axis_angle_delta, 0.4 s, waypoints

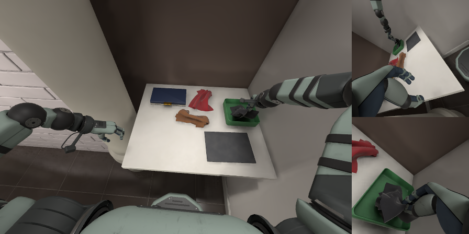R 601 -340 125, 0 1 -100, 94 -34 0, 0, tips 9 32 105, 19 40 105, 5 45 106, -9 36 47. L 362 288 154, 1 0 -100, -41 91 -1, 40, tips 13 -13 105, 20 -65 106, 5 -65 105, -8 -34 56. Base. Head 5 54. Camera 127 7 670, 58 5 -81, 8 -100 0

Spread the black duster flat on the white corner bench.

right position: -0.6 0.0 -0.7; rotation: -0.03 0.06 1.00 1.0; thumb: 0.8 3.5 -1.9; index: -0.4 -1.4 -0.8; middle: -0.2 -1.8 -1.1; ring: 0.0 0.0 0.1
left position: 0.0 0.0 0.0; gripper: 4.0; thumb: 0.0 0.0 0.0; index: 0.0 0.0 0.0; ring: 0.0 0.0 -0.1
base: 0.0 0.0 0.0
